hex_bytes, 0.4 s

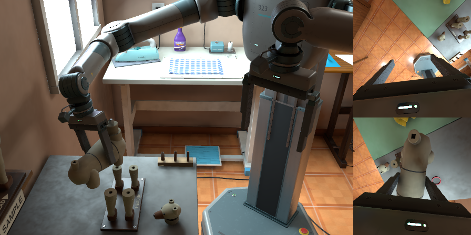R -247 729 928, 23 97 -13, -83 26 49, 85. L 217 462 679, 0 100 0, -77 0 64, 128. Base. Camera 920, 0 52 85, 100 0 0

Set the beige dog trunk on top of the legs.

70561B8F57F86C43C466B8047FB803800800800000800800800
